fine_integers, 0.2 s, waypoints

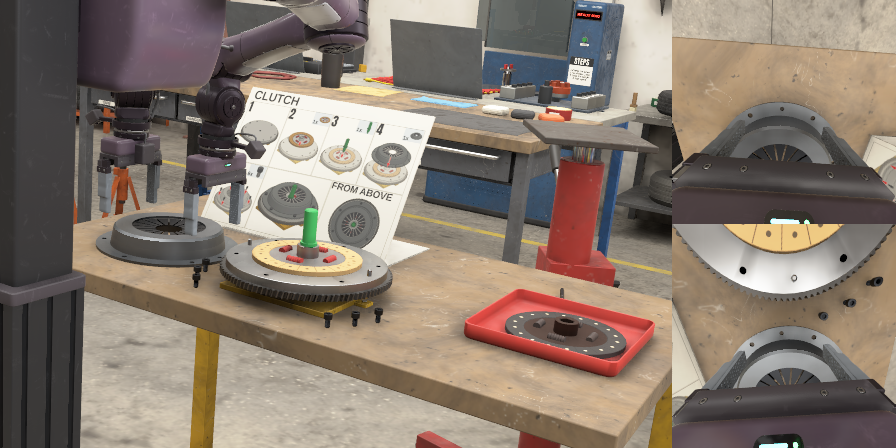R 426 113 866, 0 0 -100, -100 0 0, 110. L 425 313 865, 0 0 -100, 100 0 0, 110. Base. Camera -868 -918 1296, 83 50 -24, 53 -84 9
42631,11263,86594,22207,-22182,7,10972,42543,31278,86534,22226,22176,5,11000,0,0,0

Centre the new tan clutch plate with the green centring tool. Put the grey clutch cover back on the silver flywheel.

42609,11275,85222,22207,-22171,12,11000,42310,31313,85214,22256,22157,6,11000,19,-13,-3
